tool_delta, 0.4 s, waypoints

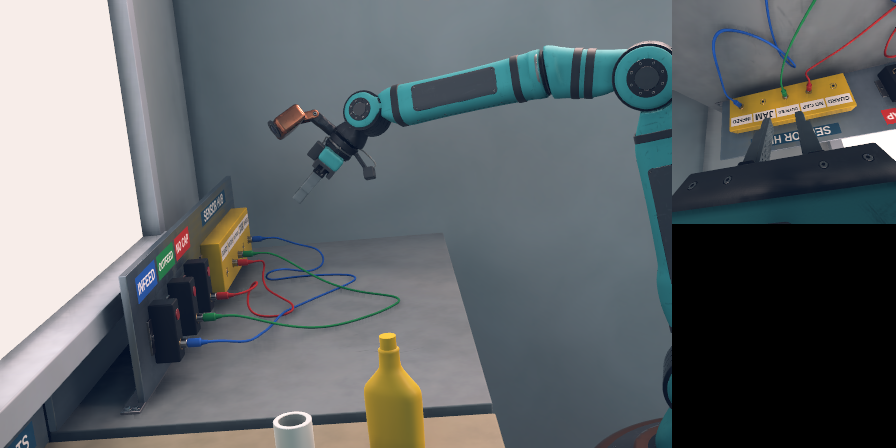R -107 326 1795, -71 71 4, -6 0 -100, 32. Camera 507, -2 22 98, 100 10 0

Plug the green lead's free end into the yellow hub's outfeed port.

R504499469500501500500
